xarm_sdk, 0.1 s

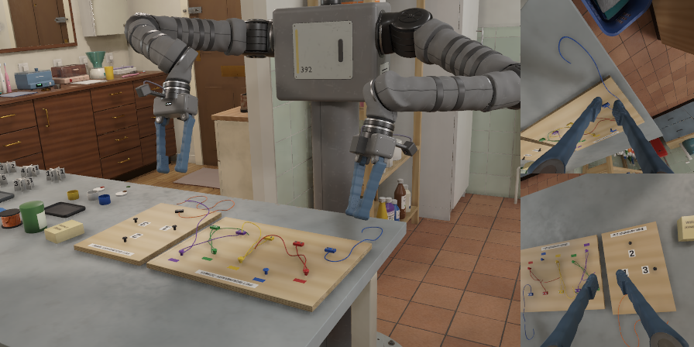R 638 -173 170, 39 10 -91, -6 -99 -13, 37. L 576 242 86, 37 -14 -92, 73 66 20, 22. Camera 1582 539 487, -85 -44 -29, -44 89 -6
right.set_servo_cartesian([638.3, -172.6, 169.7, -171.9, -22.6, -6.8])
right.set_gripper_position(254)
left.set_servo_cartesian([576.1, 242.2, 85.6, 167.9, 20.4, 127.9])
left.set_gripper_position(152)

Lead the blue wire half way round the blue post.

right.set_servo_cartesian([638.3, -172.8, 169.7, -172.0, -22.5, -6.8])
left.set_servo_cartesian([551.8, 253.2, 67.2, 176.5, 26.0, 149.7])
